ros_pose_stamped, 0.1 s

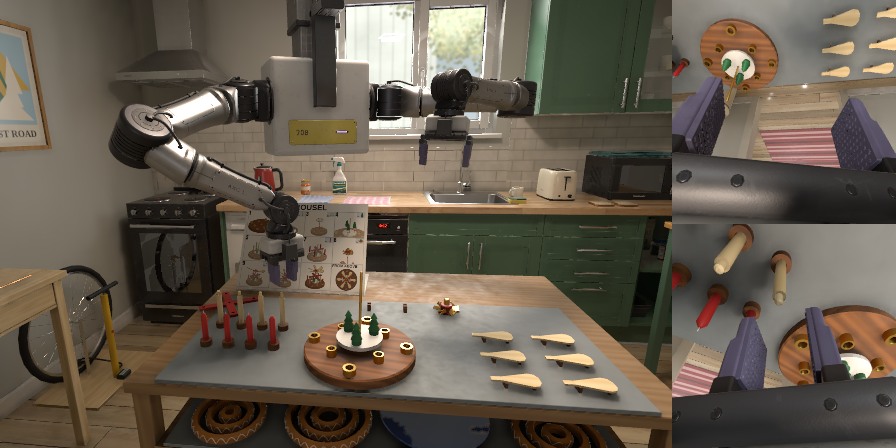R 317 -184 1013, 1 -1 -100, -30 95 -1, 35. L 406 203 1287, 5 -10 -99, 70 71 -3, 90. Base. Camera 1216 -350 1360, -92 31 -23, 33 95 -1
right_pose: {position: {x: 0.3171, y: -0.1837, z: 1.0132}, orientation: {x: -0.151, y: 0.989, z: -0.006, w: 0.004}}
right_gripper: {position: 0.0354}
left_pose: {position: {x: 0.4055, y: 0.2035, z: 1.2873}, orientation: {x: 0.378, y: 0.924, z: -0.035, w: 0.043}}
left_gripper: {position: 0.0900}
base: {forward: 0.0000, left: 0.0000, turn_left: 0.000}

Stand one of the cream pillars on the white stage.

right_pose: {position: {x: 0.3176, y: -0.1869, z: 0.9932}, orientation: {x: -0.164, y: 0.987, z: -0.002, w: -0.002}}
left_pose: {position: {x: 0.4058, y: 0.2037, z: 1.2871}, orientation: {x: 0.378, y: 0.924, z: -0.035, w: 0.043}}
